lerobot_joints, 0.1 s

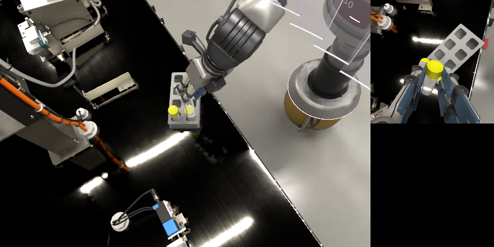R joints -9 63 56 -28 47 -63, 747 21 179, 34 -30 -89, -94 -2 -35, 29. Torso joints 215. Camera 858 365 807, -8 -40 -91, -86 49 -13
{"j1.pos": -8.8, "j2.pos": 62.6, "j3.pos": 55.5, "j4.pos": -28.0, "j5.pos": 47.4, "j6.pos": -62.6, "grip.pos": 24, "t1.pos": 215.2}

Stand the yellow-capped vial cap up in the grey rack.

{"j1.pos": -10.6, "j2.pos": 63.4, "j3.pos": 55.7, "j4.pos": -38.0, "j5.pos": 52.6, "j6.pos": -59.1, "grip.pos": 15, "t1.pos": 215.2}
